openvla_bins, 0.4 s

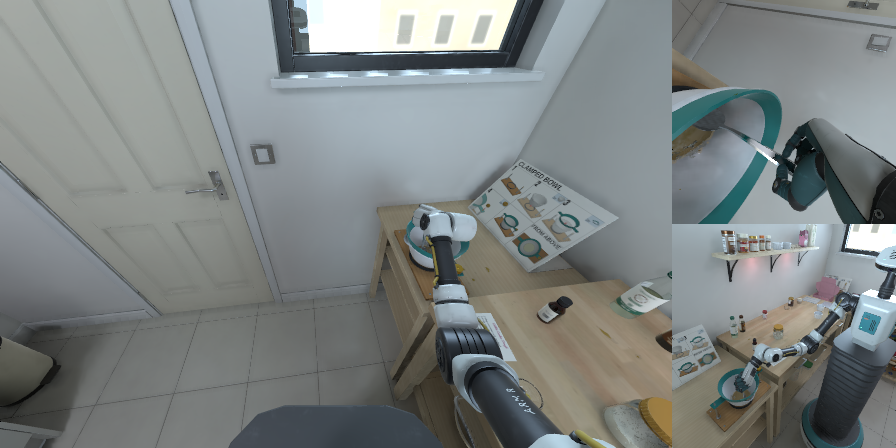R 339 -16 823, 52 -10 85, -85 -19 50, 4, tips 17 32 107, 18 59 108, 7 44 65, -10 42 57, -22 41 52. Base. Head 0 41. Camera 719, 0 -75 -66

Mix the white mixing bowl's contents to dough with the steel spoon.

157 108 149 133 130 126 0 128 128 128 128 128 128 128 128 128 128 128 128 128 128 128 128 128 128 128 128
